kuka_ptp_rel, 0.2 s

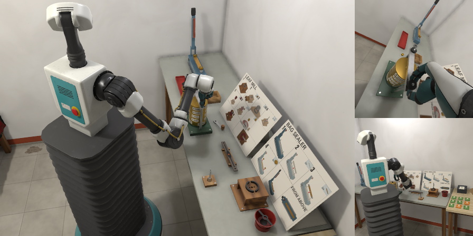R joints 19 27 109 39 -90 -12, 497 -307 221, -1 -2 -100, 91 41 -1, 29, tips 15 24 124, 23 69 126, 7 69 125, -10 40 66, -21 39 59. Torso joints 429. Base. Camera -682 -882 1215, 65 40 -65, 53 -85 0

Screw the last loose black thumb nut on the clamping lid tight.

PTP_REL {A1 5.11, A2 2.04, A3 -7.39, A4 13.40, A5 -5.06, A6 -18.99}
GRIP(22.2)
SET_thumb({thumb_x 0.1, thumb_y 2.3, thumb_z 0.0})
SET_index({index_x 0.6, index_y -2.5, index_z 0.1})
SET_middle({middle_x 0.0, middle_y -4.0, middle_z 0.0})
